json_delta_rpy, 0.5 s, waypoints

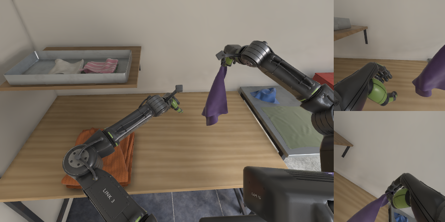R 663 -63 431, 46 0 -89, 89 1 46, 0, tips 14 50 120, 19 57 126, 4 55 124, -13 49 122, -28 52 109. L 605 132 247, 24 -62 -74, -96 -27 -8, 37, tips 15 -21 124, 21 -73 125, 4 -73 126, -13 -73 122, -27 -75 110. Base. Camera -49 228 777, 76 -5 -65, -5 -100 1

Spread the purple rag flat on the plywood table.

{"right": {"position": {"x": -0.1, "y": 0.1, "z": 0.1}, "grip": 0.01, "thumb": {"thumb_x": 4.2, "thumb_y": 18.3, "thumb_z": -10.0}, "index": {"index_x": 0.4, "index_y": -19.3, "index_z": -8.4}, "middle": {"middle_x": 0.9, "middle_y": -7.0, "middle_z": -2.8}, "little": {"little_x": 0.0, "little_y": 0.6, "little_z": 0.0}}, "left": {"position": {"x": -22.5, "y": -0.4, "z": -40.4}, "rotation": {"roll": -16.8, "pitch": -2.5, "yaw": 4.0}, "thumb": {"thumb_x": 0.1, "thumb_y": 0.2, "thumb_z": 0.0}, "index": {"index_x": 0.0, "index_y": -0.3, "index_z": 0.0}, "middle": {"middle_x": 0.0, "middle_y": -0.1, "middle_z": 0.0}, "ring": {"ring_x": 0.0, "ring_y": 0.6, "ring_z": -0.1}, "little": {"little_x": 0.0, "little_y": -0.2, "little_z": 0.0}}}
